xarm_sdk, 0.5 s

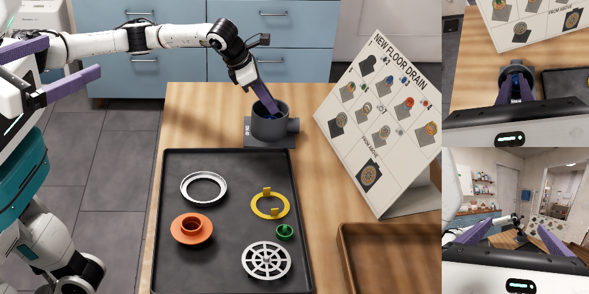R 317 -38 443, 44 90 -7, 89 -44 -7, 128. L 641 404 89, 51 15 -85, 30 -95 0, 19. Camera 770 -817 939, -17 76 -63, 98 22 1
right.set_servo_cartesian([317.5, -38.0, 443.4, -133.3, -84.2, 17.2])
right.set_gripper_position(850)
left.set_servo_cartesian([641.4, 404.1, 89.2, 179.7, -32.1, 17.6])
left.set_gripper_position(124)

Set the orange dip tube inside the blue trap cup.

right.set_servo_cartesian([317.3, -38.0, 443.4, -133.3, -84.2, 17.2])
left.set_servo_cartesian([613.8, 322.9, 134.2, 179.7, -32.7, 6.8])
left.set_gripper_position(464)
